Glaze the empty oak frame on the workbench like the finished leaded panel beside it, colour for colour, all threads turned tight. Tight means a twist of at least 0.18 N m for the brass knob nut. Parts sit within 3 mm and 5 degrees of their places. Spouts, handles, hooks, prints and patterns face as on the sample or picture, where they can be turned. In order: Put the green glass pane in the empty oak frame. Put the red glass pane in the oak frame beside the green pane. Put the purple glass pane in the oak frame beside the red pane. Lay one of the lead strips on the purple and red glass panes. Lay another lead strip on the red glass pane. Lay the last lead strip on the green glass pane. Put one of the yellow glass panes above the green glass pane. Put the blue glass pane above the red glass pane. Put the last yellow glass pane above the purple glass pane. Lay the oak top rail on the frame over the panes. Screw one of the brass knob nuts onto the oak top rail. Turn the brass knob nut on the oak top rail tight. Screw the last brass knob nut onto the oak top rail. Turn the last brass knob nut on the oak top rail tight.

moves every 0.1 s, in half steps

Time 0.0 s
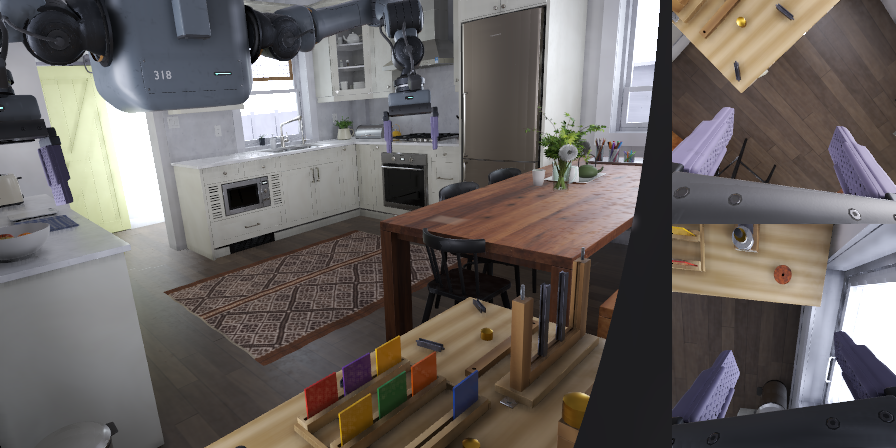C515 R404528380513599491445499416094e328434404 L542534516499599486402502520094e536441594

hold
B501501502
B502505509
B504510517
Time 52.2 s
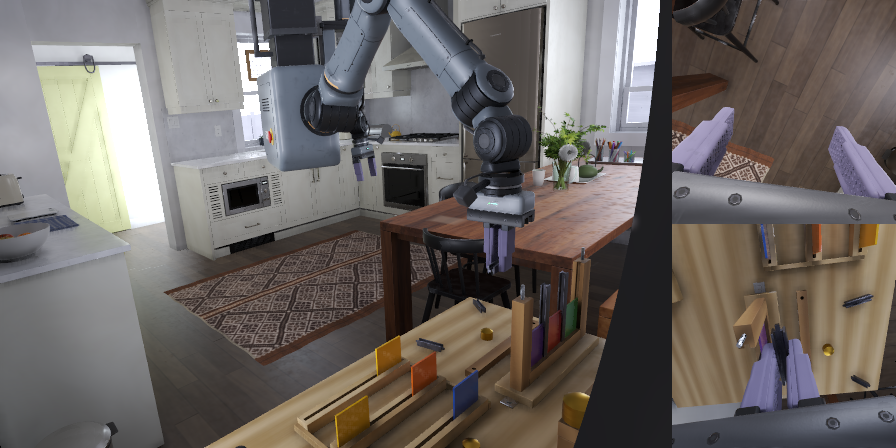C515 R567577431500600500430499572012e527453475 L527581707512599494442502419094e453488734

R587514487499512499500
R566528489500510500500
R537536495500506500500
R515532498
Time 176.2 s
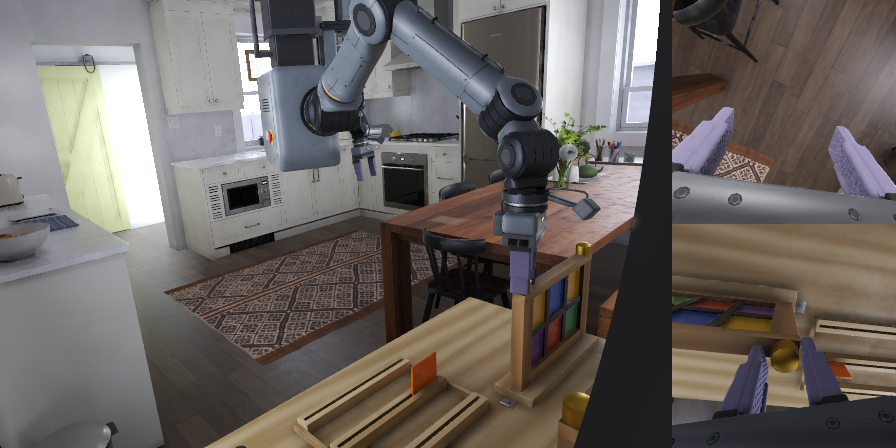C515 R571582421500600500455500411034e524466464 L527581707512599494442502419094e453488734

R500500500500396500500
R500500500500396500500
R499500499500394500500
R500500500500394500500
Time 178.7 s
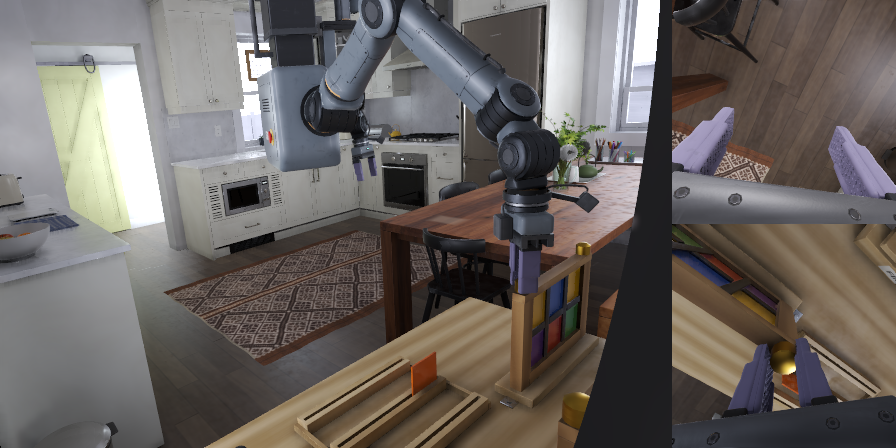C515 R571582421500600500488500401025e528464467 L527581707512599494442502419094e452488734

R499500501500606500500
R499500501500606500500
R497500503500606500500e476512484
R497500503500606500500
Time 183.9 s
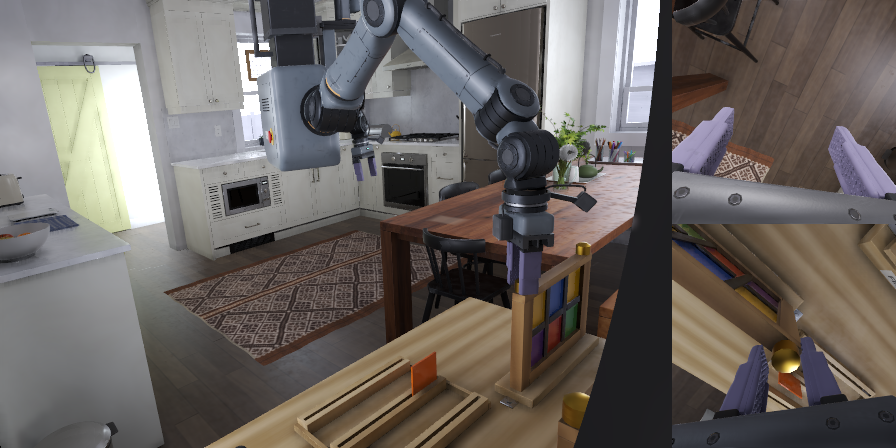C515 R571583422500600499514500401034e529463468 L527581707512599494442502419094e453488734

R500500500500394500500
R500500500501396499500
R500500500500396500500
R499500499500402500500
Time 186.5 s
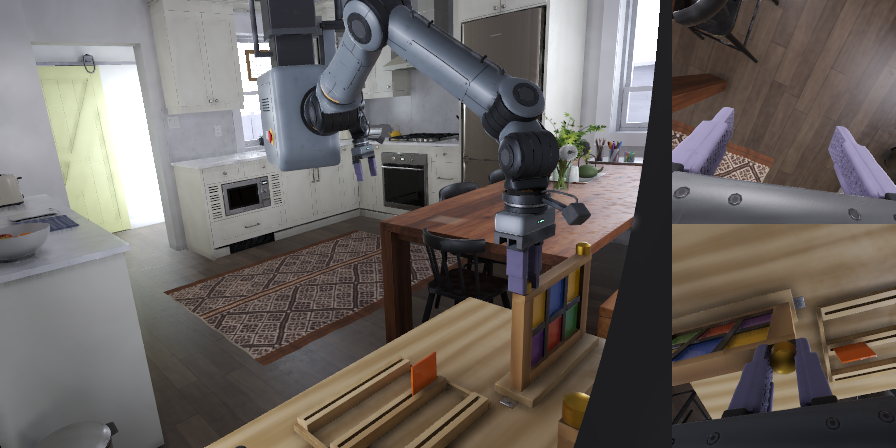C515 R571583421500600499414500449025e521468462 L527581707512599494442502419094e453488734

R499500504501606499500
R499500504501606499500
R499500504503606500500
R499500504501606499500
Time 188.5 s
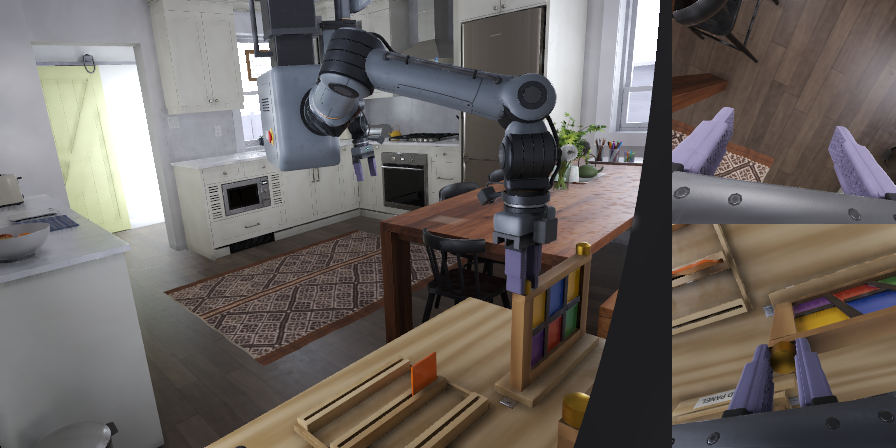C515 R571583421500600500583500556025e508488452 L527581707512599494442502419094e453488734

hold
hold
R500500500500494500500
R500500500500458500500
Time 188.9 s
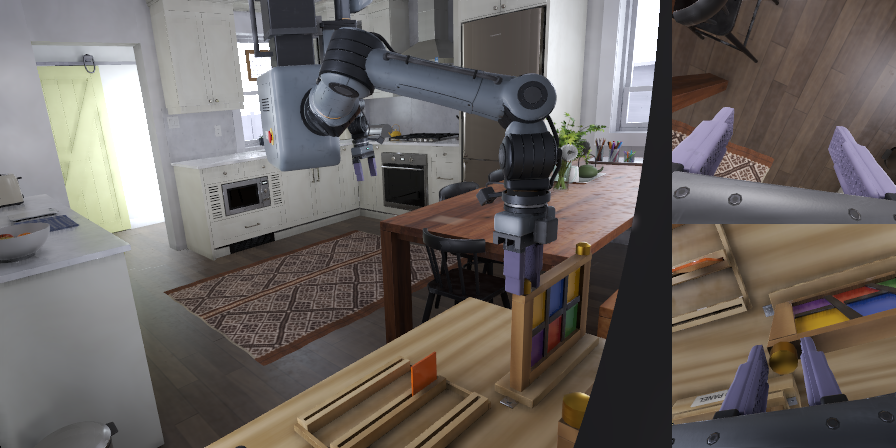C515 R571583421500600500579500561034e508488452 L527581707512599494442502419094e453488734

R500500500500420500500
R500500500500402500500
R500500500500398500500
R500500500500398500500
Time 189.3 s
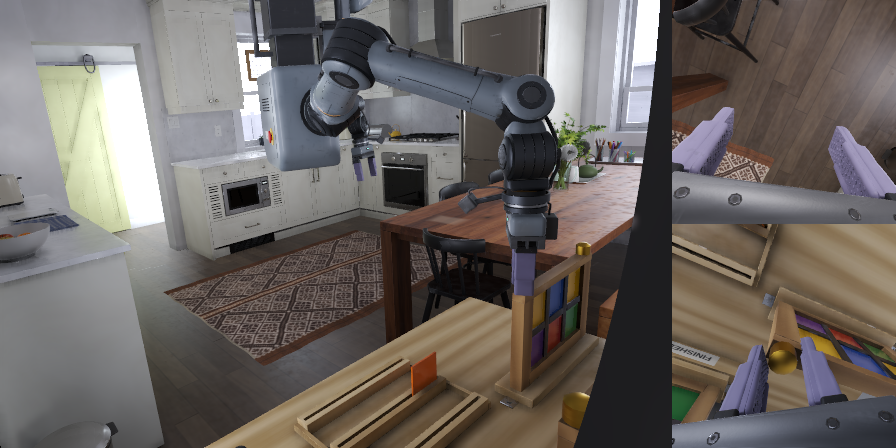C515 R571583422500600500518500598034e510484453 L527581707512599494442502419094e453488734

R500498500500398500500
R500500500500400500500
R500500500500400500500
R500500500500398500500
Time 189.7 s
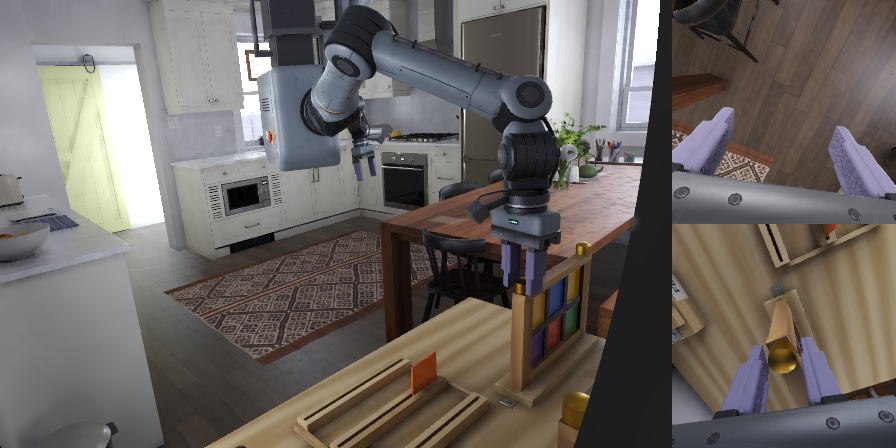C515 R571583422500600500445500583034e512480455 L527581707512599494442502419094e453488734

R500500500500398500500
R500500500500400500500
R500498500500400500500e518470516
R500500500500398500500
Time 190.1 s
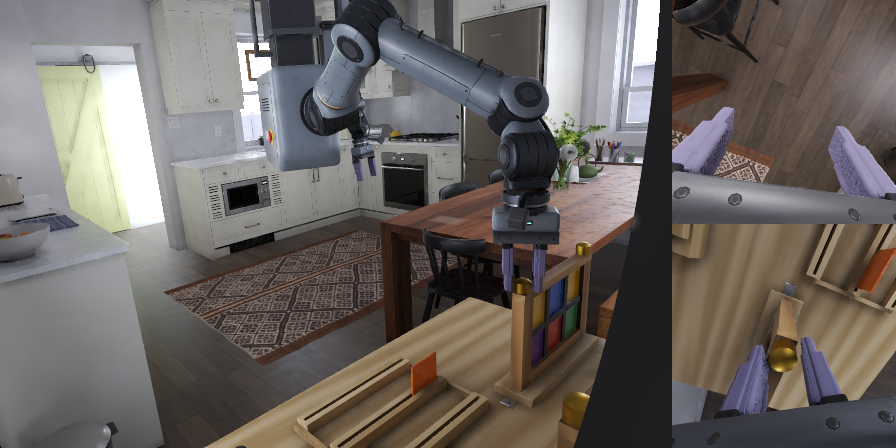C515 R571583422500600500402500521034e515474457 L527581707512599494442502419094e453488734

R500500500500398500500
R500500500500400500500
R500498500500400500500
R500500500500398500500
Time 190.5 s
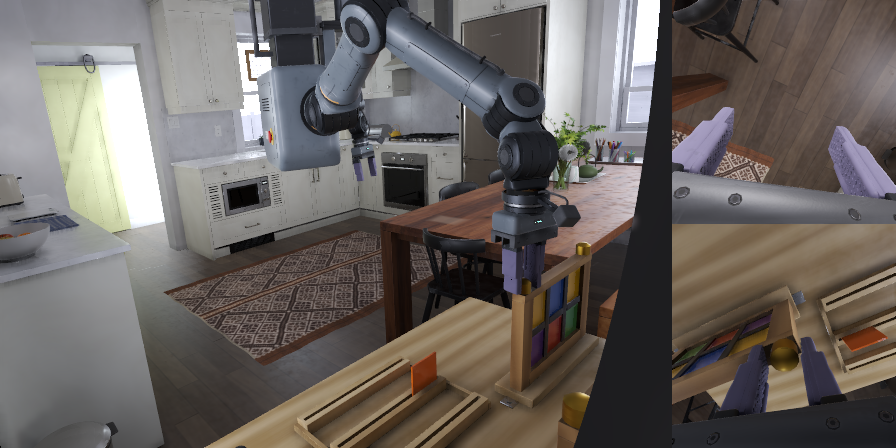C515 R571583422500600500415500447034e520469461 L527581707512599494442502419094e453488734

R500500500500398500500
R500500500500400500500
R499500499500400500500
R499500499500400500500
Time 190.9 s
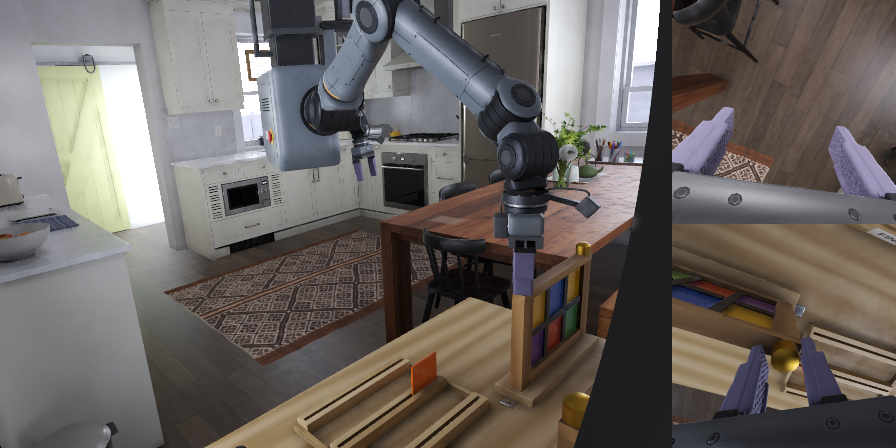C515 R571583421500600500476500403034e525465465 L527581707512599494442502419094e453488734

R500500500500398500500
R500500500500398500500
R500500500500400500500
R500498500500400500500
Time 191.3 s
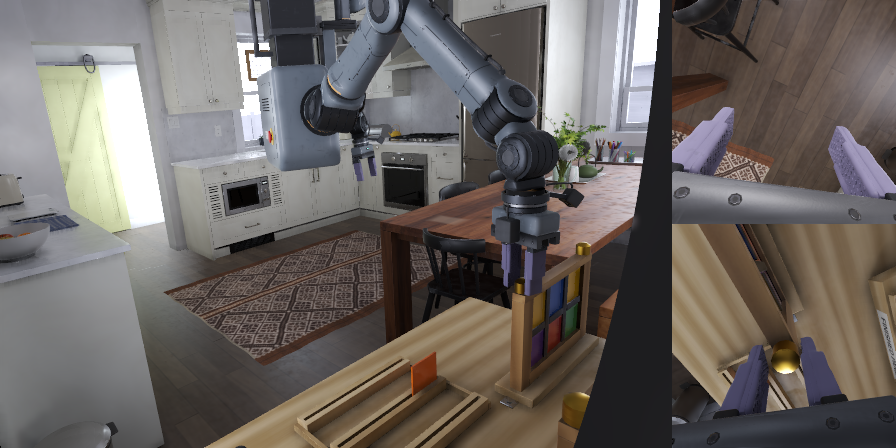C515 R571583422500600499551499414034e531462470 L527581707512599494442502419094e453488734

R500500500501398501500
R500500500501398501500
R500500500500400500500
R501500499500400500500
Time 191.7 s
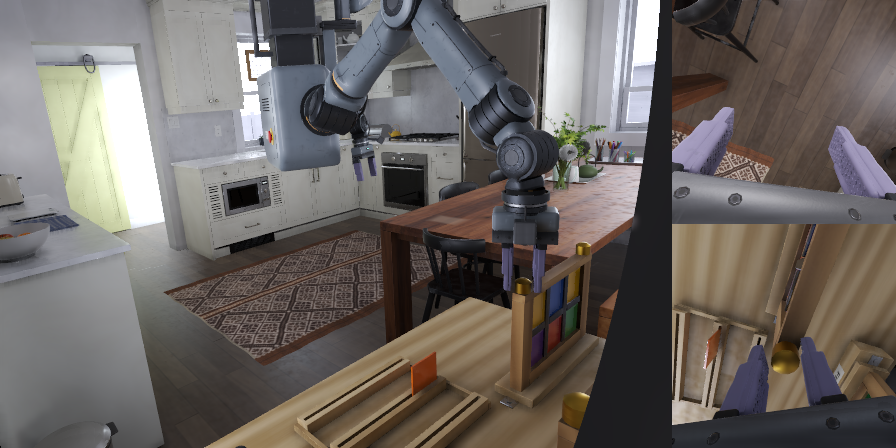C515 R571583422500600499596500474034e538462475 L527581707512599494442502419094e453488734

R500500500500406500500
R500500500500442500500
R500500500500480500500
R500500500
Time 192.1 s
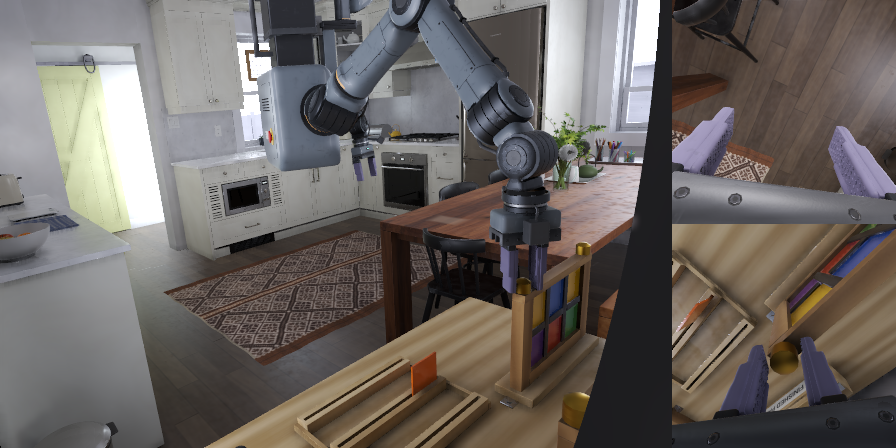C515 R571583422500600499600500509034e543462477 L527581707512599494442502419094e453488734

hold
R500500500500502500466
hold
hold
hold
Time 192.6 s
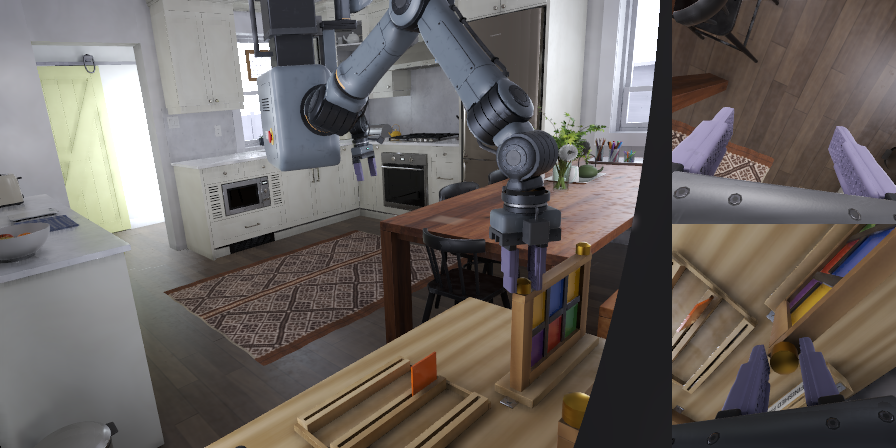C515 R571583421500600499600500509026e543462477 L527581707512599494442502419094e453488734

hold
hold
R500500500500508500500
R500500500500546500500
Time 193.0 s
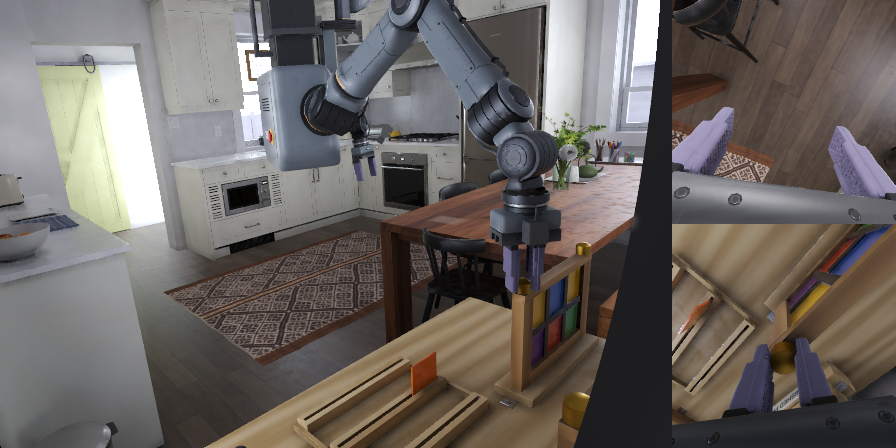C515 R571583422500600499600500502025e543462477 L527581708512599494442502419094e453488734

R500500500501586499500
R500500500501604499500
R500500500500606500500
R497500500500608500500
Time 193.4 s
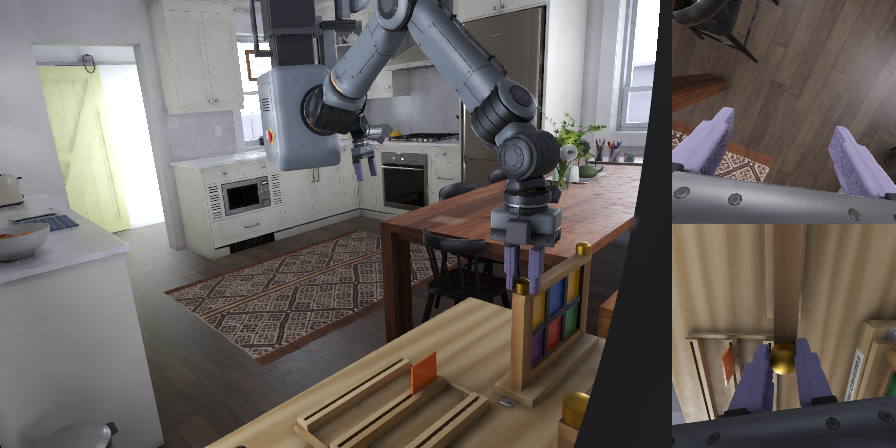C515 R571583421500600500572500431025e536462473 L527581707512599494442502419094e453488734

R497500500500608500500
R497500500500608500500
R497500500500608500500
R497500503500608500500
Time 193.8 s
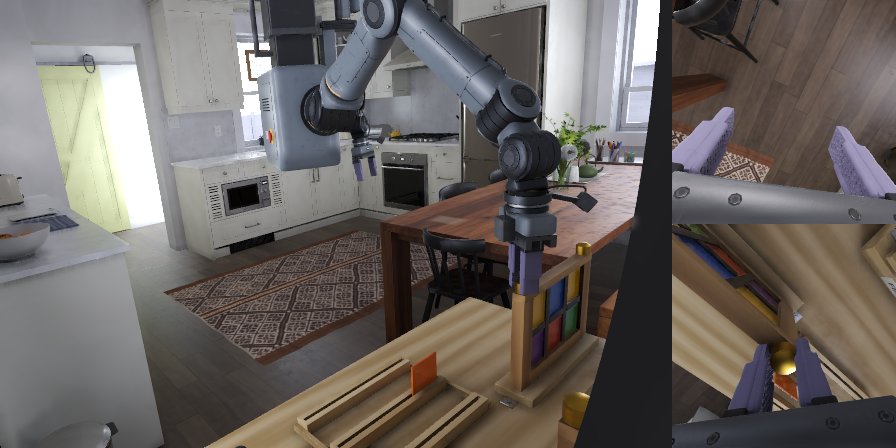C515 R571583421500600500499500400025e529464467 L527581707512599494442502419094e453488734

R497500503500608500500
R497500503500608500500
R497500503500608500500
R497500503500608500500
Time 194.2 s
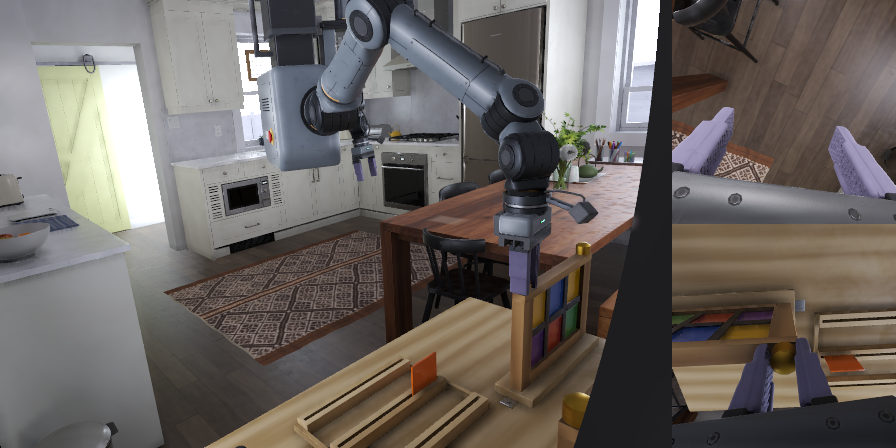C515 R571583421500600499426500433025e522468462 L527581707512599494442502419094e453488734

R496500504500608500500
R497500506500608500500
R497500506503608500500
R499500504503608500500
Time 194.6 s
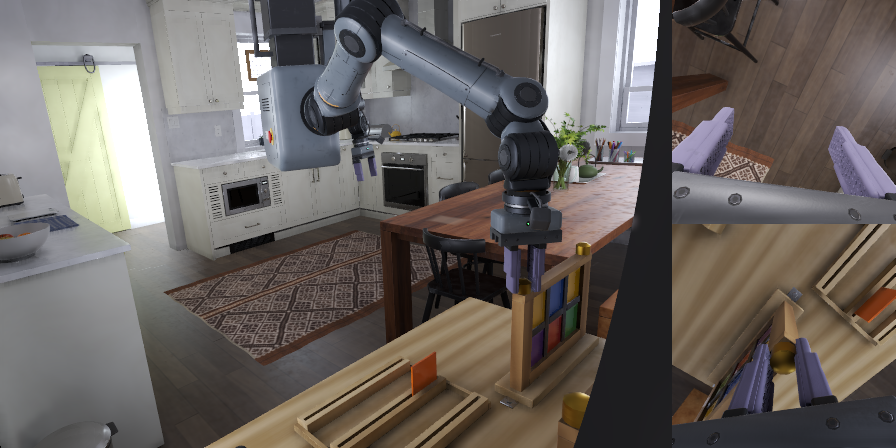C515 R571583421500600499400500509025e516473458 L527581707512599494442502419094e453488734

R499500504501608499500
R500500506501608499500
R500500506501608499500
R500500506501606499500
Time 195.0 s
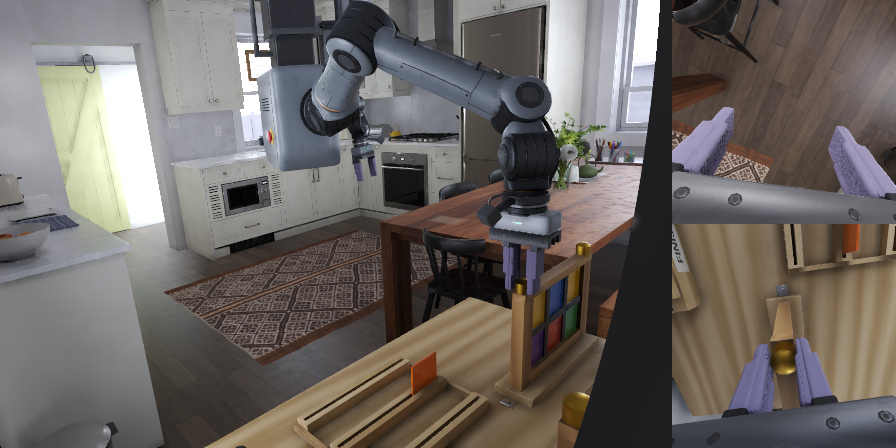C515 R571583421500600499439500579025e513478455 L527581707512599494442502419094e453488734

R502500504501608499500
R502500504501608499500
R500500503501602499500
R499500501500564500500
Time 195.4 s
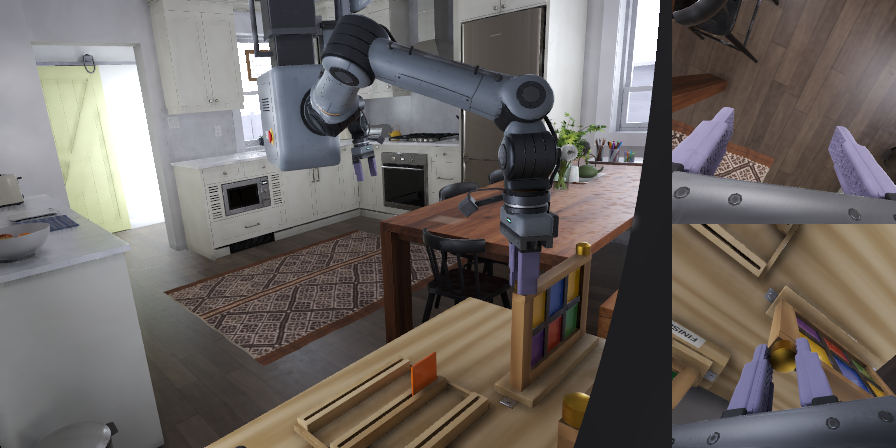C515 R571583421500600500508500600025e510483453 L527581707512599494442502419094e453488734

R500500503500524500500
hold
hold
R500502503500544500500
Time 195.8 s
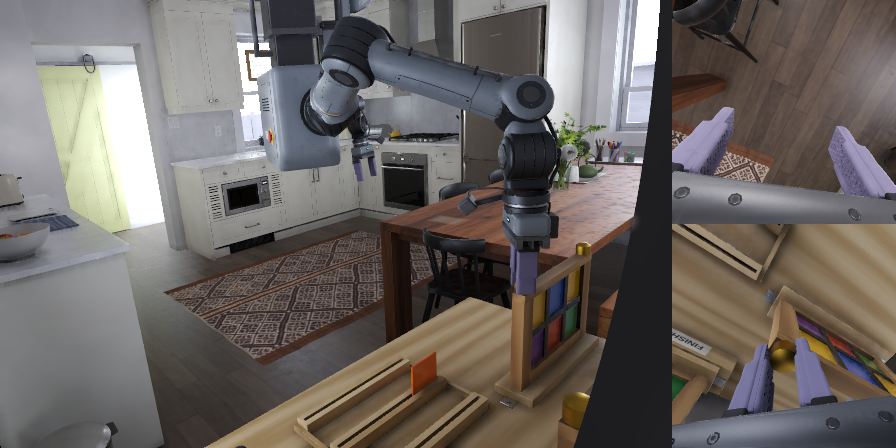C515 R571583421500600499517501598025e510484453 L527581707512599494442502419094e453488734

R500502503500580500500
R500502503500560500500
R500502503500524500500
R500502503
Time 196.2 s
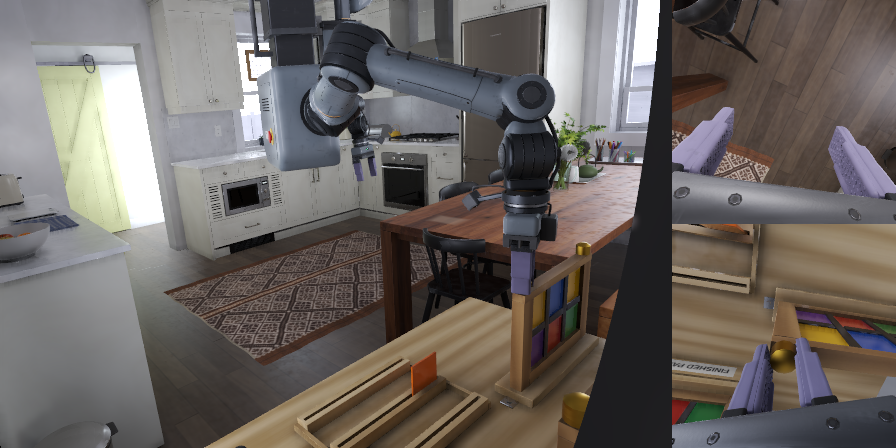C515 R571583421500600499550501586025e509486452 L527581707512599494442502419094e453488734

hold
R500502503501508499500
R500502503501546499500
R501502501500578500500
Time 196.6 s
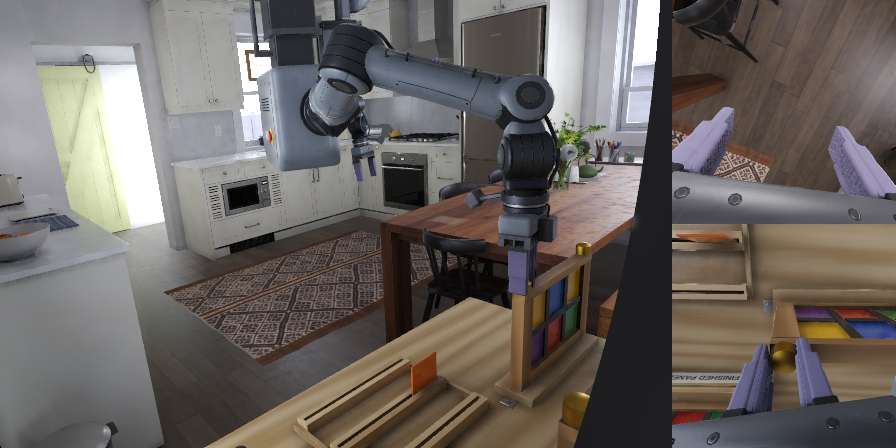C515 R571583421500600499568500573026e508487452 L527581707512599494442502419094e453488734

R501500501500558500500
R501500501501522499500
hold
hold
R501500501500500500525
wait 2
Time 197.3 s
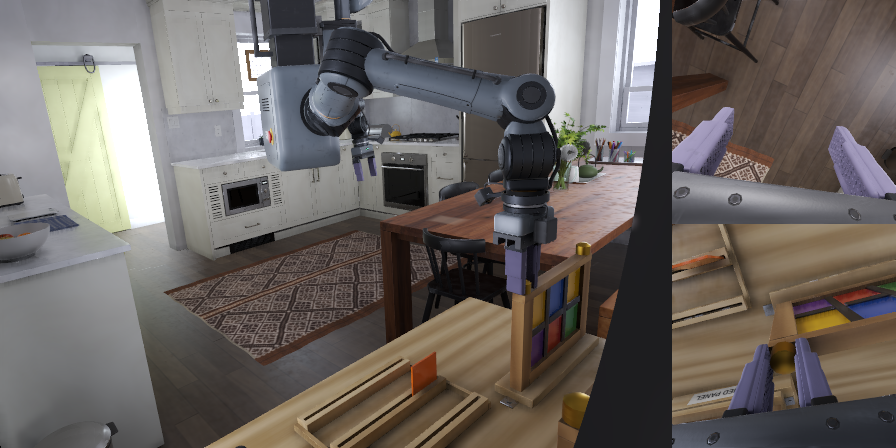C515 R571583421500600500580500560025e508488452 L527581707512599494442502419094e453488734

hold
hold
hold
hold
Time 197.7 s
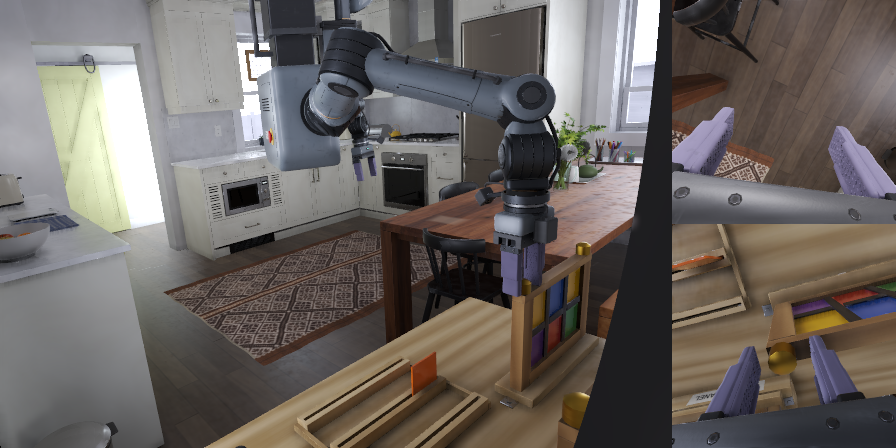C515 R571583422500600500580500560050e508488452 L527581708512599494442502419094e453488734

hold
R500498500
R500482500
R499464501
R492450509e488460511
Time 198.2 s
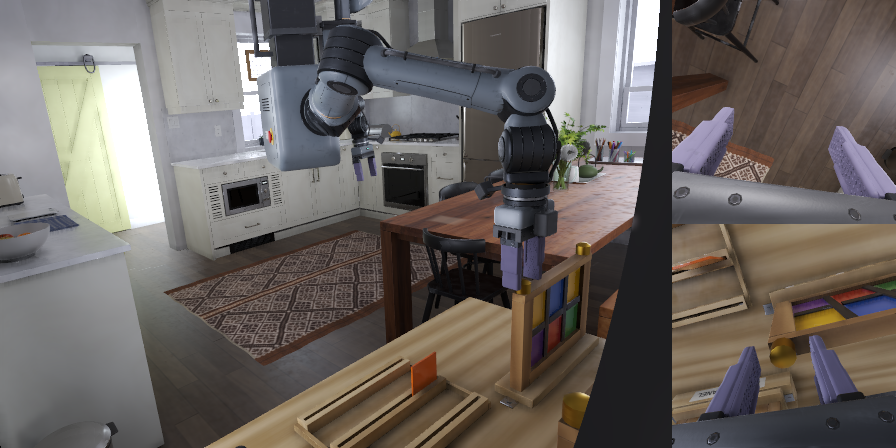C515 R571579422500600500580500560050e507486452 L527581707512599494442502419094e453488734

R484446524e477450514
R469456547
R457472569
R450482576
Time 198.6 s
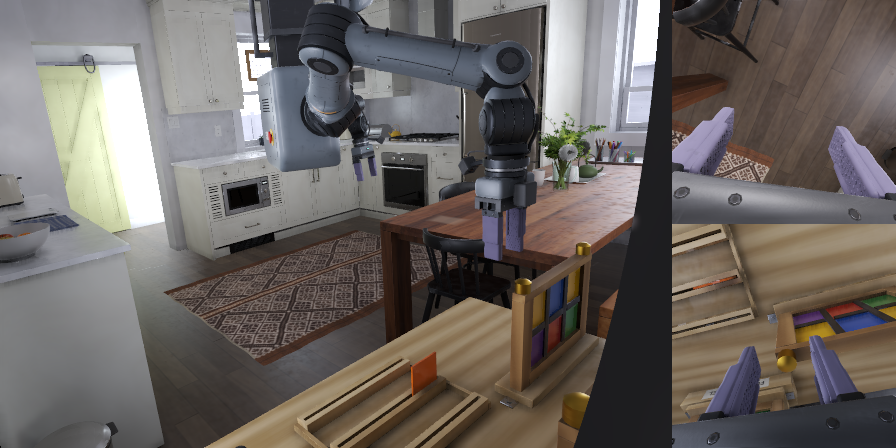C515 R565570432500600499580500560050e498477455 L527581707512599494442502419094e452488734

R454484572
R463488556
R474494538
R488498519
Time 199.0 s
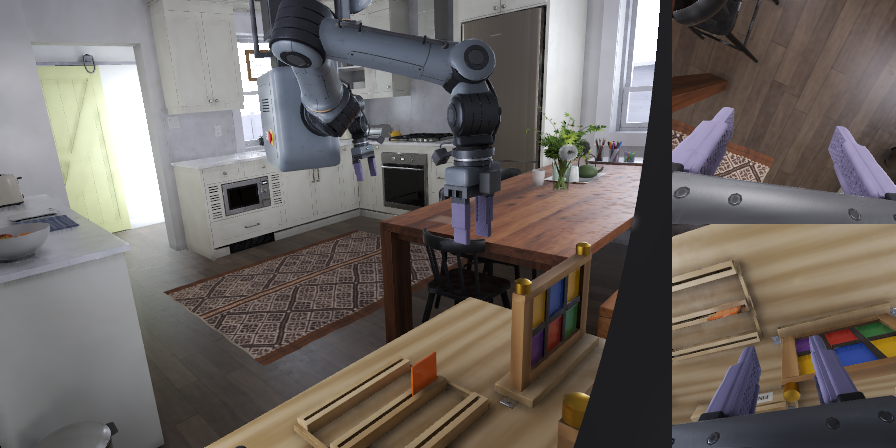C515 R556567444500600499580500560050e487474457 L527581707512599494442502419094e452488734

R497498506
hold
hold
hold
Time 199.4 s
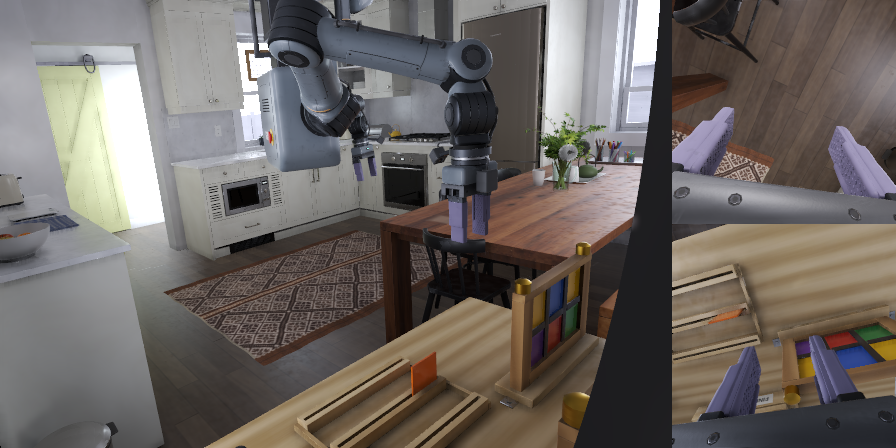C515 R556567445500600500580500560050e487474457 L527581707512599494442502419094e452488734

hold
hold
hold
hold
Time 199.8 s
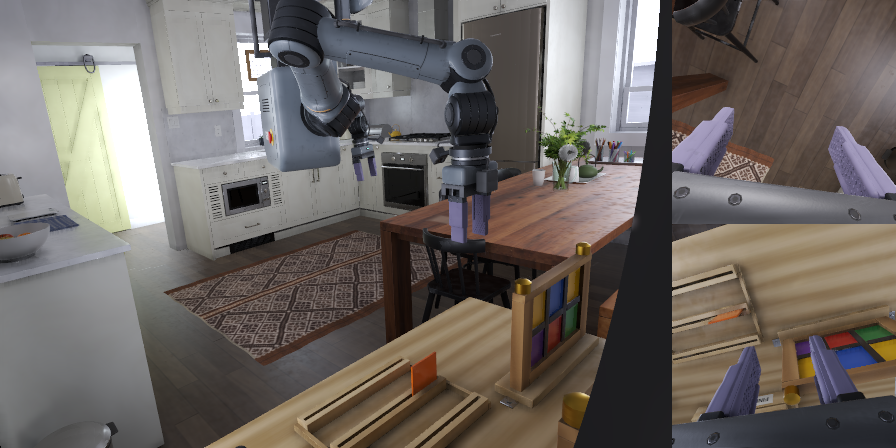C515 R556567445500600500580500560050e487474457 L527581707512599494442502419094e452488734

hold
hold
hold
hold
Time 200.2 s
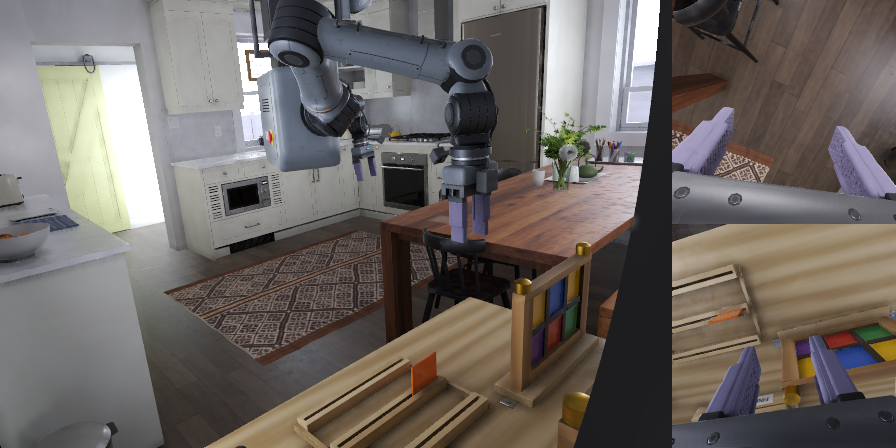C515 R556567445500600500580500560050e487474457 L527581707512599494442502419094e452488734

done
